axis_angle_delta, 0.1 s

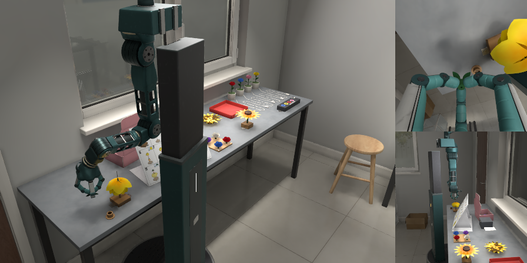R 184 258 118, 1 1 -100, -93 -37 -1, 8, tips 0 -13 135, 12 7 135, -10 6 136. Base. Camera -724 1050 996, 41 -79 -46, -89 -46 0

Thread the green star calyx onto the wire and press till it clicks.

position: -1.1 -3.6 3.2; rotation: -0.05 0.01 -1.00 9.0; gripper: 0.0; thumb: 0.0 0.6 -0.4; index: -0.9 -0.5 -0.7; middle: 0.9 -0.5 -0.7
